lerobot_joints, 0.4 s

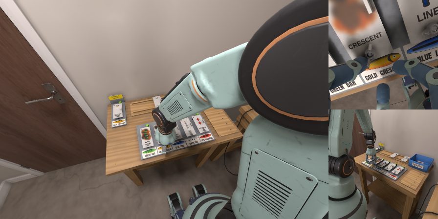R joints -20 7 134 -7 30 168, 297 112 39, 0 0 -100, -80 -60 0, 34, tips 0 -30 149, 20 11 147, -20 11 147. Torso joints 240. Base. Head -16 50. Camera 49 189 621, 62 -18 -77, -28 -96 0
{"j1.pos": -19.7, "j2.pos": 7.4, "j3.pos": 133.6, "j4.pos": -6.6, "j5.pos": 30.2, "j6.pos": 168.4, "grip.pos": 24, "thumb_x.pos": 0.0, "thumb_y.pos": -30.2, "thumb_z.pos": 148.7, "index_x.pos": 19.6, "index_y.pos": 11.3, "index_z.pos": 146.8, "middle_x.pos": -19.8, "middle_y.pos": 11.2, "middle_z.pos": 146.6, "t1.pos": 239.9, "forward.pos": 0.0, "left.pos": 0.0, "turn_left.pos": 0.0, "pan.pos": -16.0, "tilt.pos": 50.0}

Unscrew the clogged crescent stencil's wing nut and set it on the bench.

{"j1.pos": -15.5, "j2.pos": 7.1, "j3.pos": 133.6, "j4.pos": -5.2, "j5.pos": 30.4, "j6.pos": 163.0, "grip.pos": 20, "thumb_x.pos": 0.0, "thumb_y.pos": -22.2, "thumb_z.pos": 146.5, "index_x.pos": 19.8, "index_y.pos": 11.5, "index_z.pos": 146.8, "middle_x.pos": -19.1, "middle_y.pos": 11.0, "middle_z.pos": 146.8, "t1.pos": 240.0, "forward.pos": -0.1, "left.pos": 0.0, "turn_left.pos": 0.0, "pan.pos": -16.1, "tilt.pos": 49.9}
